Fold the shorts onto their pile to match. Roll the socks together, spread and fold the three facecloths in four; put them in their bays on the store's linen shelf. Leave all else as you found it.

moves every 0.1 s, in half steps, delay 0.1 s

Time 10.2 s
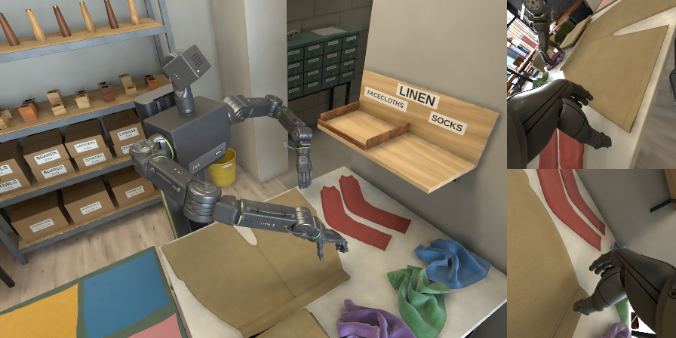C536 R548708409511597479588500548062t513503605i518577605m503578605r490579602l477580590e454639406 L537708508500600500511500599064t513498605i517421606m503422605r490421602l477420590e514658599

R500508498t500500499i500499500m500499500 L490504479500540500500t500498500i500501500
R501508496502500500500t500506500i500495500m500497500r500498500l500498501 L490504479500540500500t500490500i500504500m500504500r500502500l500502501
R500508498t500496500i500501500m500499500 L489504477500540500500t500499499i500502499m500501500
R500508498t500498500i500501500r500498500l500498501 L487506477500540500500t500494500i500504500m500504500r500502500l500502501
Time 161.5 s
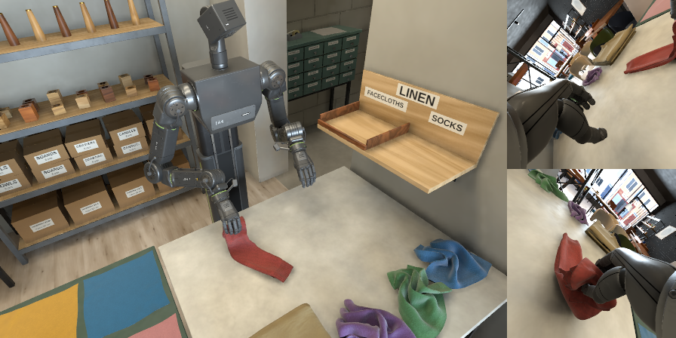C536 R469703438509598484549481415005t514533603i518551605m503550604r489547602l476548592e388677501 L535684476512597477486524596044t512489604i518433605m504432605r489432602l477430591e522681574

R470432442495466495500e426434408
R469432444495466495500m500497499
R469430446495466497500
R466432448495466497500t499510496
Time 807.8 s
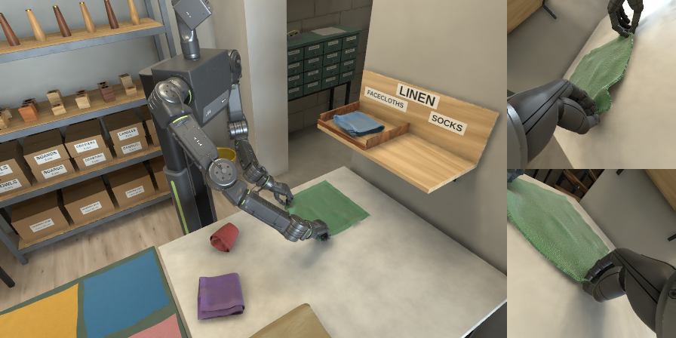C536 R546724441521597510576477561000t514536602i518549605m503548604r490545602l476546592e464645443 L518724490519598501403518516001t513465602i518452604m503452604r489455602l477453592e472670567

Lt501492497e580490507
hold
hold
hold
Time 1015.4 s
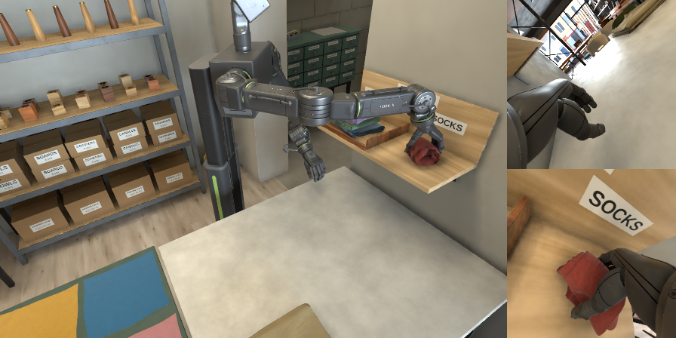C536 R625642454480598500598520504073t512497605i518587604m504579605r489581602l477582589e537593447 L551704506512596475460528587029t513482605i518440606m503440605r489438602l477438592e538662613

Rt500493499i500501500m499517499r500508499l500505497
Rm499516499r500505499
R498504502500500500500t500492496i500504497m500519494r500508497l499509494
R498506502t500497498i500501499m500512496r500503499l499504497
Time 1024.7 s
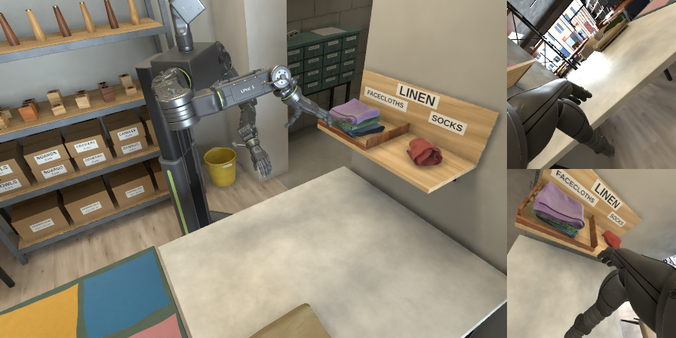C536 R536620468500600500600500501080t513472592i518606593m503606594r489607592l475602573e444583439 L494704524512596475459528587081t512510603i518413605m503410606r489410602l477414587e481662631

hold
hold
hold
hold
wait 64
done
